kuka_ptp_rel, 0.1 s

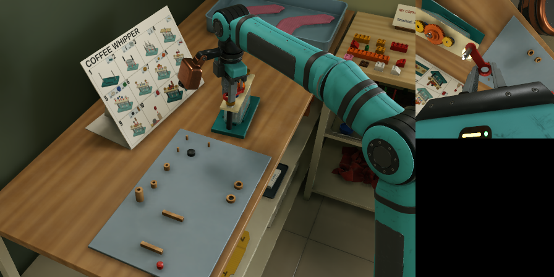R joints 52 11 84 0 85 -83, 501 -558 184, 0 1 -100, -51 86 0, 28. Camera 458 527 980, 7 -74 -67, -100 -10 1

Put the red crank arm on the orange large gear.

PTP_REL {A1 1.10, A2 1.34, A3 -2.39, A4 0.19, A5 1.14, A6 -5.20}
GRIP(0.1)
